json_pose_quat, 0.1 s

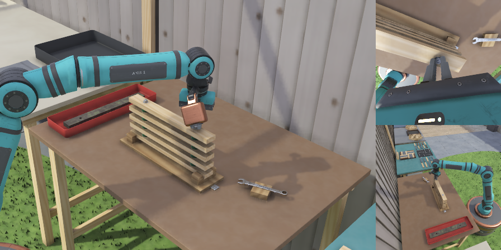R 636 -507 211, 1 0 -100, 34 -94 1, 12. Camera -587 -1222 1052, 73 45 -51, 54 -84 3
{"arm": {"position": [0.636, -0.507, 0.211], "rotation": [0.002, 0.985, 0.174, 0.003], "gripper": 0.012}}

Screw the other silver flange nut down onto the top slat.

{"arm": {"position": [0.637, -0.505, 0.209], "rotation": [-0.002, 0.998, -0.065, 0.000], "gripper": 0.007}}
